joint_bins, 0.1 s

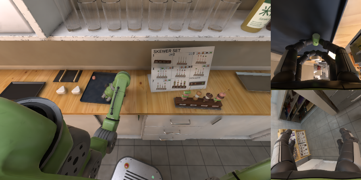R joints 47 -13 47 90 83 131 -16, 215 -616 101, -44 -61 -66, -1 74 -67, 126, tips 18 -74 147, 18 74 147, -18 74 147, -18 -74 147. L joints 3 -4 31 94 75 154 96, 448 365 33, -4 58 -82, -100 -7 0, 14, tips 18 14 147, 18 -16 146, -18 -7 143, -18 7 144. Torso joints 676. Base. Head 19 52. Camera 103 24 666, 58 20 -79, 33 -94 0

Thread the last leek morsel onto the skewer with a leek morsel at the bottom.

128 128 128 128 128 128 128 255 128 128 128 128 128 128 128 128 128 128 128 128 128 128 128 128 128 128 128 31 128 128 128 128 128 128 128 128 128 128 128 128 128 128 128 128 128 128
